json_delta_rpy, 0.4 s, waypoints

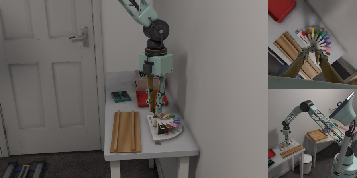R 899 224 104, 0 0 -100, 64 -77 0, 26. Base. Camera 723 -995 649, 6 93 -35, 100 -8 -2

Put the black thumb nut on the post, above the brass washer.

{"arm": {"position": {"x": 0.2, "y": 0.0, "z": -9.0}, "grip": 0.10}, "base": {"forward": 0.0, "left": 0.1, "turn_left": 0.0}}
